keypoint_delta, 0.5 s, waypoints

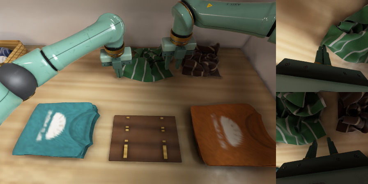R 140 389 411, 1 100 3, 100 -1 8, 33. L -80 427 402, 0 100 4, 99 0 13, 2. Base. Head 0 54. Camera 1235, 0 81 58, 100 0 0

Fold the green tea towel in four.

R504522505500500489499501499 L506500502495501500504501501 B500500500
